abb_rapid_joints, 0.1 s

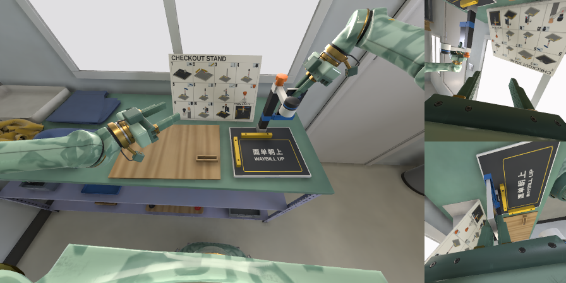R joints 107 31 -100 43 -91 106 -117, 641 -268 226, -3 40 -91, -100 -8 0, 10. L joints 89 74 -106 139 133 33 103, 479 156 252, 76 -64 -9, 64 77 0, 60. Torso joints 283. Base. Head 4 52. Camera 163 5 530, 61 4 -79, 7 -100 0
T_ROB_R: MoveAbsJ [107.0,31.4,-100.5,43.2,-90.6,105.9,-117.5], vmax, fine, tool0;
T_ROB_R: g_MoveTo 9.9;
T_ROB_L: MoveAbsJ [89.5,74.1,-106.0,138.5,133.1,33.3,103.1], vmax, fine, tool0;
T_ROB_L: g_MoveTo 59.9;
Set_torso [283.0];
Set_base [0.0,0.0,0.0];
Set_head [3.9,52.5];

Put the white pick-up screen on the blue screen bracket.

T_ROB_R: MoveAbsJ [106.1,31.4,-100.3,43.0,-90.5,105.1,-117.4], vmax, fine, tool0;
T_ROB_R: g_MoveTo 9.3;
Set_base [-0.1,-0.2,0.0];
